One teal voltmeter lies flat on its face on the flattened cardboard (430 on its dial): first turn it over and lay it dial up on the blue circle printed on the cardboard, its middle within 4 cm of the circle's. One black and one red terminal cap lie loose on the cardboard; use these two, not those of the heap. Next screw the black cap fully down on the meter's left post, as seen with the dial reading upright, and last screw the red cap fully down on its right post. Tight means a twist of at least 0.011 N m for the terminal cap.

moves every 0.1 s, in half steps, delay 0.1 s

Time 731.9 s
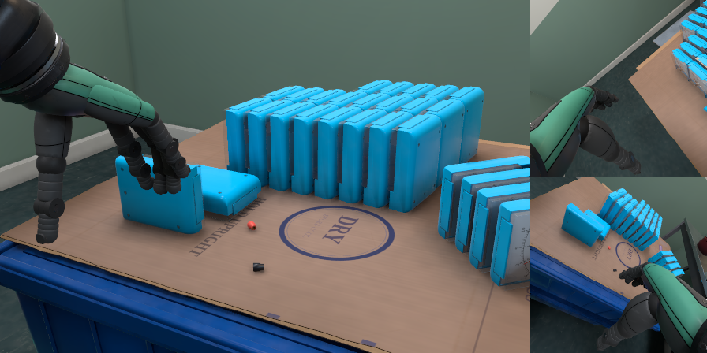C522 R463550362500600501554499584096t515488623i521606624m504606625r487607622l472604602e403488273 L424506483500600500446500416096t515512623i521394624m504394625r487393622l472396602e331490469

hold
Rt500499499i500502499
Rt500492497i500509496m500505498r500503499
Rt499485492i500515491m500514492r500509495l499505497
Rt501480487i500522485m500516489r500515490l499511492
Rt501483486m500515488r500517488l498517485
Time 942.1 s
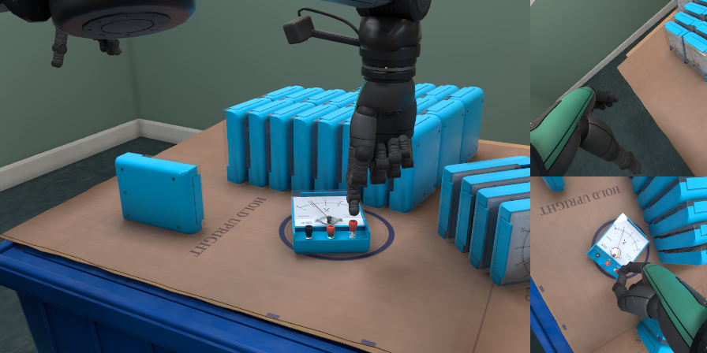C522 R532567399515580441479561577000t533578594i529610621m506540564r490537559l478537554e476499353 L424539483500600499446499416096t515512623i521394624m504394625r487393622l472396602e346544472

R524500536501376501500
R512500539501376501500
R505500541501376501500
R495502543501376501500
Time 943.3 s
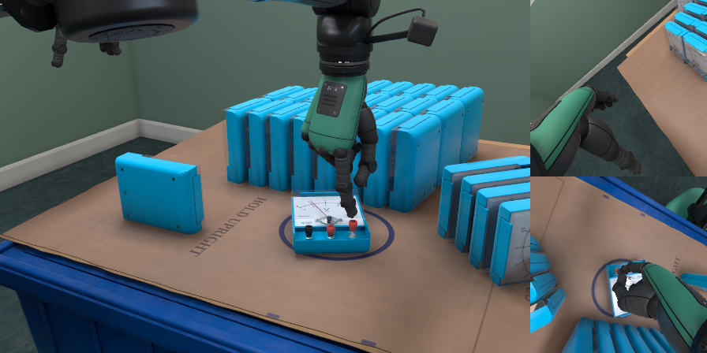C522 R531567421543580542444560443000t533578594i529610621m506540564r490537559l478537554e476501351 L424539483500600499446499416096t515512623i521394624m504394625r487393622l472396602e346544472

R501508499500500500500
R506518497500508500500
R518516490500548500500
R529510481500592500500
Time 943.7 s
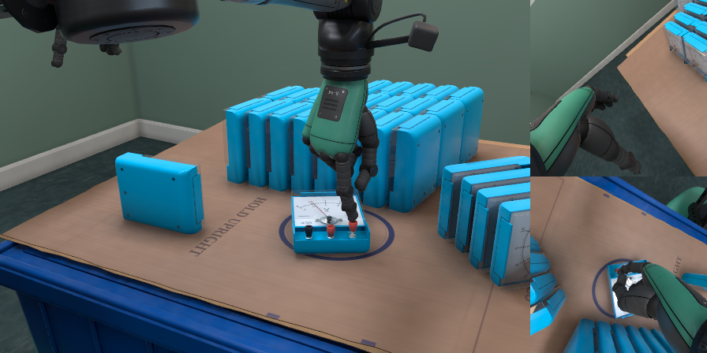C522 R533569420547580537437560451000t533578594i528608622m506540564r490537559l478537554e476501353 L424538482500600499446499416096t515512623i521394624m504394625r487393622l472396602e346544472

R533510471500618500500
R527508463499626499500i500503499
R517508456500626497500i500503499
R509508453498626496500
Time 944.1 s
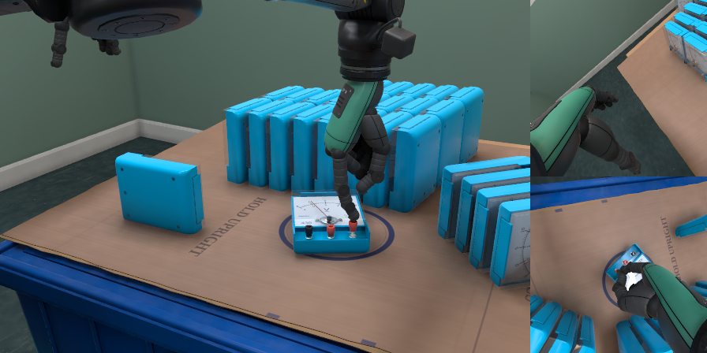C522 R538569413559581495419559505000t533578594i529608622m506540564r490537559l478537554e476500359 L424539483500600499446499416096t515512623i521394624m504394625r487393622l472396602e346544472

R499508452498626496500i500504499
R490506452497626494500
R481506457497624494500i500505498
R471508461497624494500i500505498e499504455
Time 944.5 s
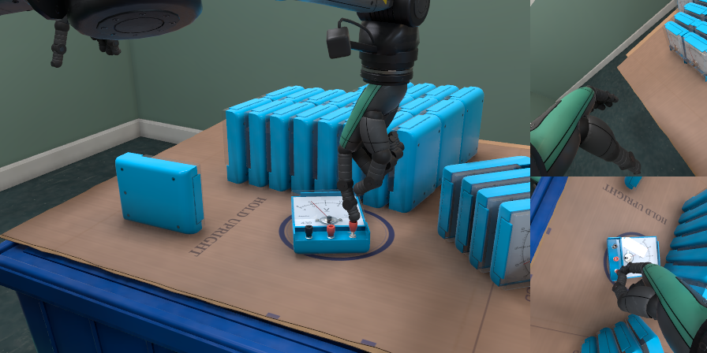C522 R536569402534580451453559565000t533578594i529608622m506540564r490537559l478537554e476500355 L424539483500600499446499416096t515512623i521394624m504394625r487393622l472396602e346544472

R462508470497626497500
R458508477497626497500i500505498
R456508488494626497500i501505498
R455508498493626499500
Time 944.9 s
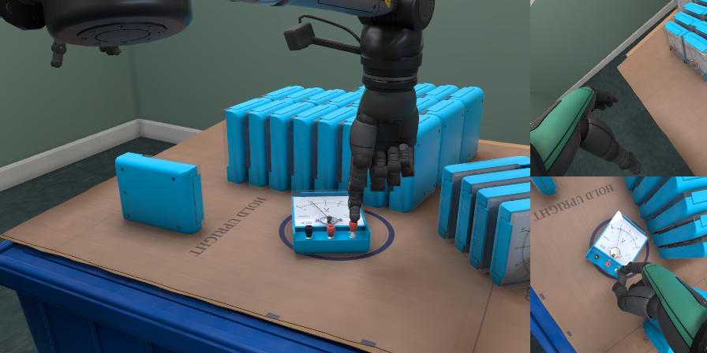C522 R526569397484581443520559578000t533578594i529609622m506540564r490537559l478537554e475501345 L424538482500600499446499416096t515512623i521394624m504394625r487393622l472396602e346544472

R455508510494626500500
R458508518494626500500i500505498
R464508526496626502500
R471508533496626502500i500505498
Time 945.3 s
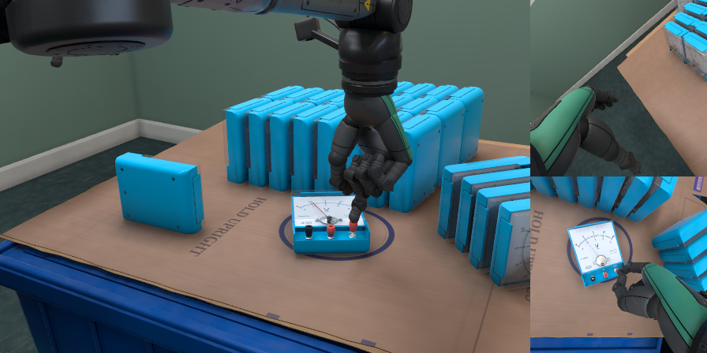C522 R516569401446581476573559534000t533578594i529610621m506540564r490537559l478537554e473502337 L424538482500600499446499416096t515512623i521394624m504394625r487393622l472396602e346544472

R481508540496626502500e501504496
R490508543497626503500
R500508544497626503500
R507508542497624503500
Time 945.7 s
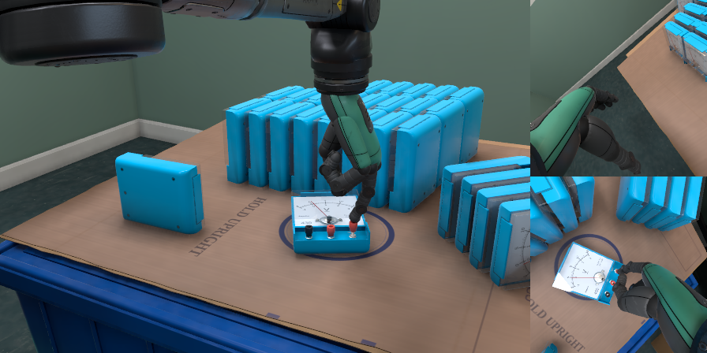C522 R513569412447581527573559466000t533578594i529610621m506540564r490537559l478537554e473501337 L424538482500600499446499416096t515512623i521394624m504394625r487393622l472396602e346544472

R518508539499624504500
R528508535500626503500
R536510526500626503500i500503499
R539510517501618501500e505492538
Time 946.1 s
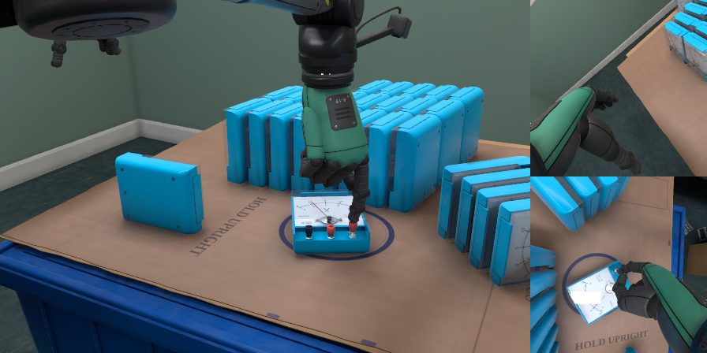C522 R520569421492581559512559420000t533578594i529611621m506540564r490537559l478537554e474497345 L424538482500600499446499416096t515512623i521394624m504394625r487393622l472396602e346544472

R527508509501578501500
hold
Ri500502500
hold
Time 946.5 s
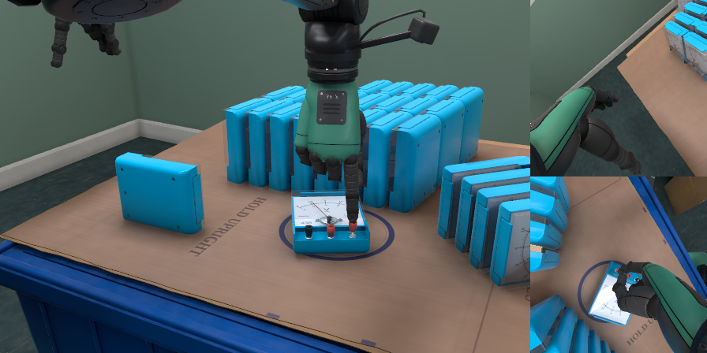C522 R524569423512581558484559421000t533578594i529611621m506540564r490537559l478537554e475496349 L424539483500600499446499416096t515512623i521394624m504394625r487393622l472396602e346544472

hold
R500506497i499501499
R500500497
R500494497
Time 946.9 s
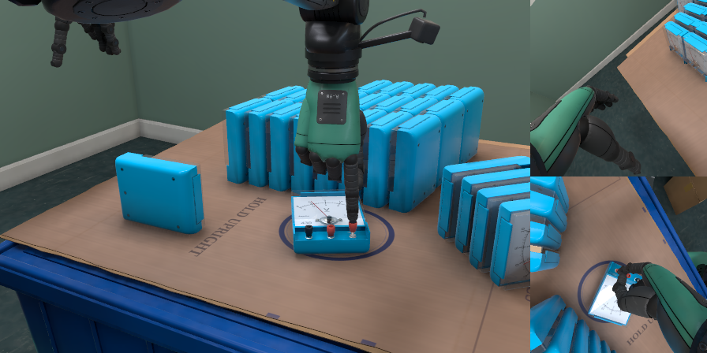C522 R524569422512581558484559421000t533578594i529610622m506540564r490537559l478537554e475496349 L424539483500600499446499416096t515512623i521394624m504394625r487393622l472396602e346545472

R497488497503494500500i500503499
R484484490503452500500i501500500
R470486485501408501500i500498501
R464494477500382503500
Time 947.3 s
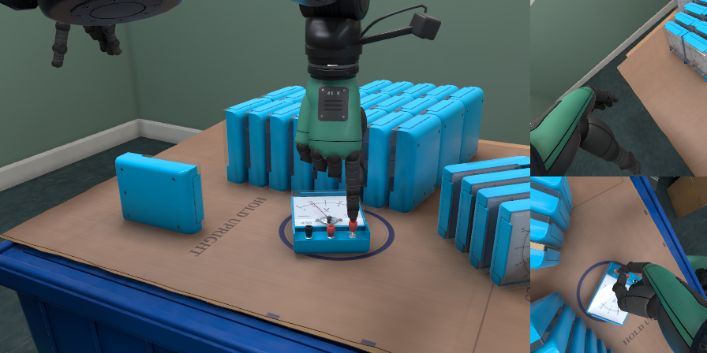C522 R522567421499580560502560420000t533578594i529612621m506540564r490537559l478537554e474497344 L424538483500600499446499416096t515512623i521394624m504394625r487393622l472396602e346544472

R468498473501376501500
R476500464501376501500
R483500459501376501500
R492500456500376503500
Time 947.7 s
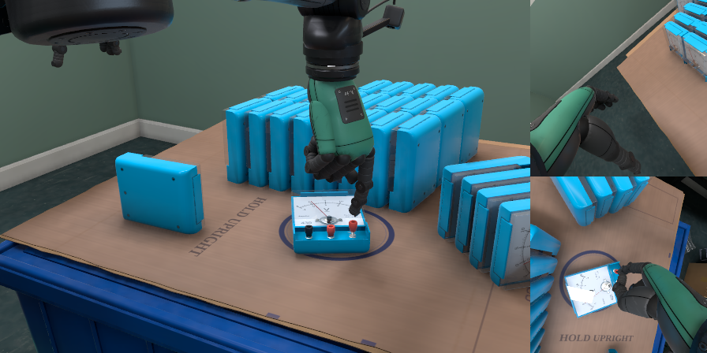C522 R514566414453580538562560450000t533578594i528610622m506540564r490537559l478537554e473500338 L424538483500600499446499416096t515512623i521394624m504394625r487393622l472396602e346544472

R502500458499376501500
R512502459500376500500
R519502463501376501500e504504510
R527500468501376501500e506502520
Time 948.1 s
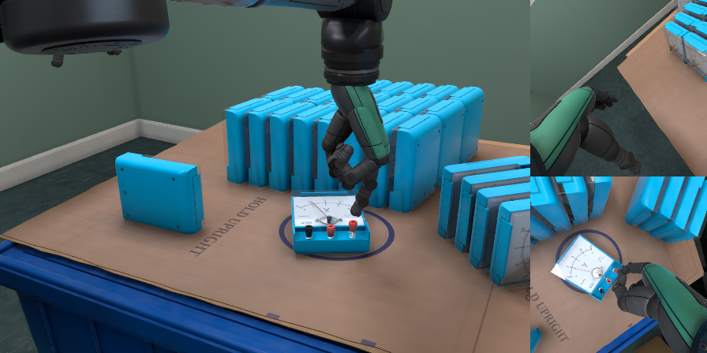C522 R516567402442580482576561524000t533578594i528610622m506540564r490537559l478537554e473501338 L424538483500600499446499416096t515512623i521394624m504394625r487393622l472396602e346544472

R533500474501376501500
R538500483501376501500
R541500492501376501500
R542500502503376500500
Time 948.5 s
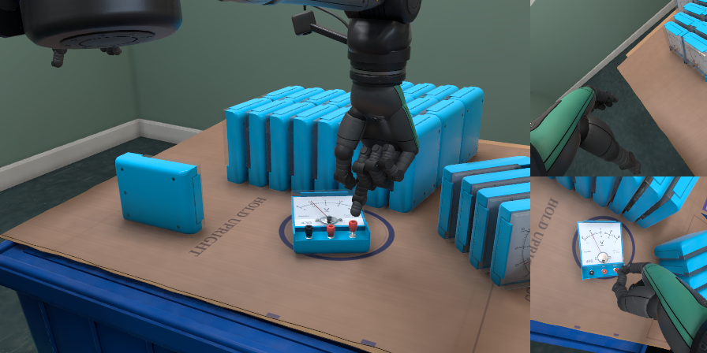C522 R523567397470579447538561570000t533578594i528610622m506540564r490537559l478537554e475499346 L424539483500600499446499416096t515512623i521394624m504394625r487393622l472396602e346544472

R541502509503376500500
R537502519501376501500
R532500527501374501500
R525500535501374501500
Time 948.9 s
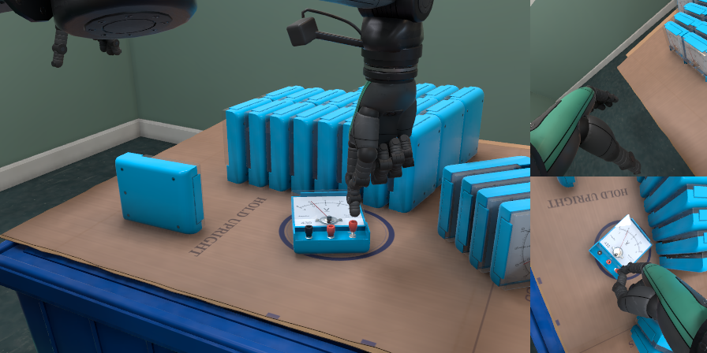C522 R534567400521580444470560574000t533578594i528610622m506540564r490537559l478537554e476499354 L424539483500600499446499416096t515512623i521394624m504394625r487393622l472396602e346544472

R519500538501376501500
R511500541501376501500
R500502541503376500500
R488500541503376500500
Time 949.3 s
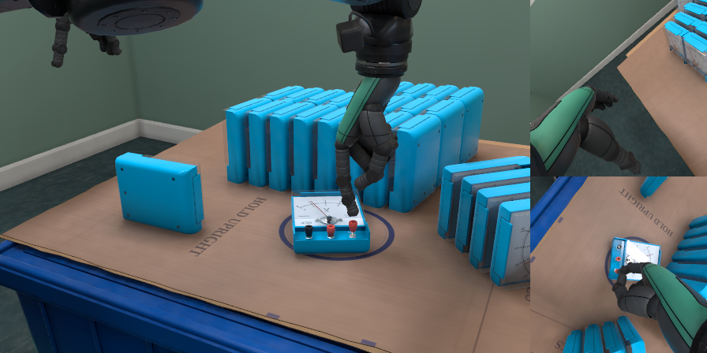C522 R538567411559580488421560516000t533578594i528610622m506540564r490537559l478537554e476499357 L424539483500600499446499416096t515512623i521394624m504394625r487393622l472396602e346544472

R483500539501376501500
R475500532501376501500e501508479
R471500528501386501500e501510476
R478500515500426500500
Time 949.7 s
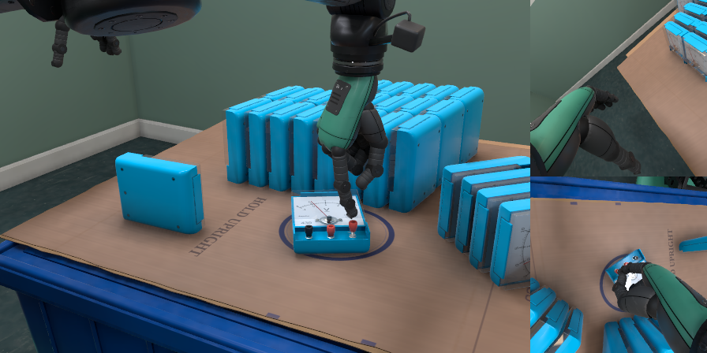C522 R534567419550580532432560457000t533578594i528610622m506540564r490537559l478537554e476500352 L424539483500600499446499416096t515512623i521394624m504394625r487393622l472396602e346544472

R492500506500470500500
hold
R500500500
hold
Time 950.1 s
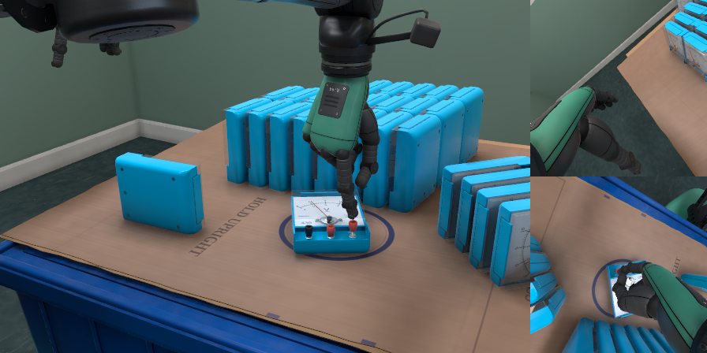C522 R532568421542580543444560443000t533578594i528610622m506540564r490537559l478537554e476501351 L424539483500600499446499416096t515512623i521394624m504394625r487393622l472396602e346544472

R499508501
R503518500500508500500
R515516493499550499500
R529510481499594499500i501501499
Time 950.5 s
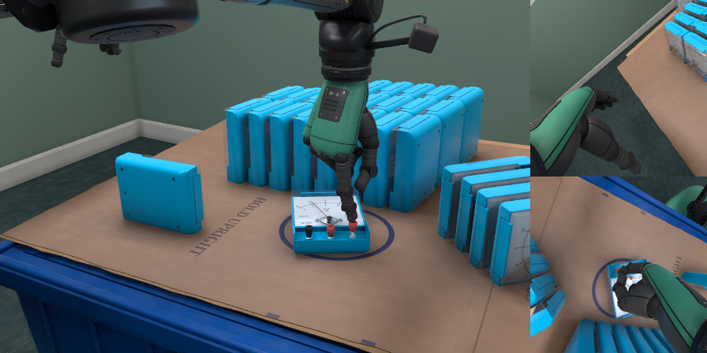C522 R533569420547580537437560451000t533578594i528608622m506540564r490537559l478537554e476501353 L424538482500600499446499416096t515512623i521394624m504394625r487393622l472396602e346544472

R533508471499618499500
R527508463500624497500
R517508456501626496500i500503499
R509506450501626496500i500503499
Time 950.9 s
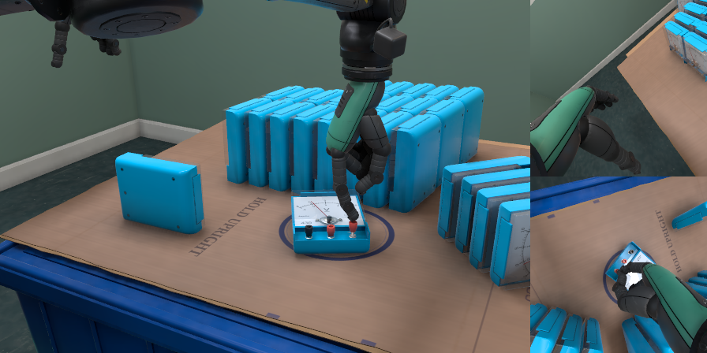C522 R538569412558580488421559514000t533578594i529607622m506540564r490537559l478537554e476500358 L424539483500600499446499416096t515512623i521394624m504394625r487393622l472396602e346544472

R500506450498626496500
R490506452498626496500
R479506458498626496500i501504499
R471506461497626497500
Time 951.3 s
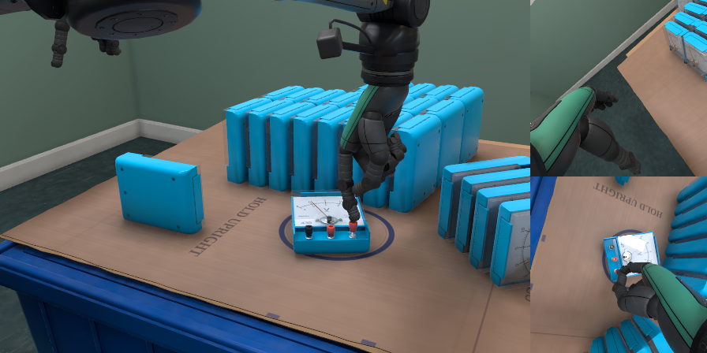C522 R535569401528581448461559570000t533578594i528608622m506540564r490537559l478537554e476500355 L424539483500600499446499416096t515512623i521394624m504394625r487393622l472396602e346544472

R462506470497624497500i501505498e497506453
R458508477494624497500
R453508488496626499500i502505498
R453506497496626499500
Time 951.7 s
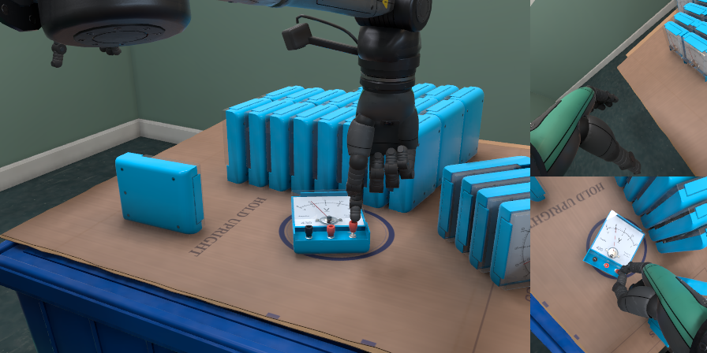C522 R525569397478581445529559575000t533578594i528609621m506540564r490537559l478537554e475501345 L424538482500600499446499416096t515512623i521394624m504394625r487393622l472396602e346544472

R455508510494626500500
R458508518496624502500
R463508528496624502500
R470508535496626502500
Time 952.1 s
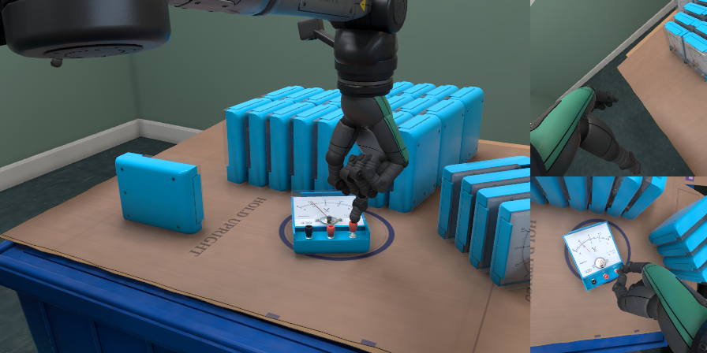C522 R514569404442581488579559518000t533578594i529611621m506540564r490537559l478537554e473502337 L424538482500600499446499416096t515512623i521394624m504394625r487393622l472396602e346544472

R480508539497626503500
R488508541497626503500e503500506
R500508544499626504500i501502500
R508508544499624504500i500501500
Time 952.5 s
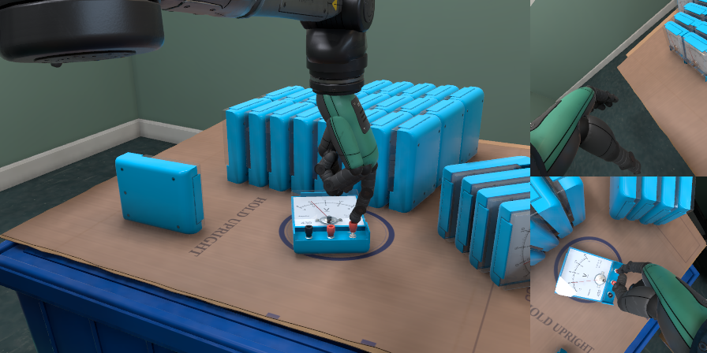C522 R514569414455581538564559450000t533578594i530611621m506540564r490537559l478537554e473501337 L424538482500600499446499416096t515512623i521394624m504394625r487393622l472396602e346544472

R518508539499624504500
R526510536500626503500i500503499
R536510529501626501500i500502499
R539510520503618503500i500503499
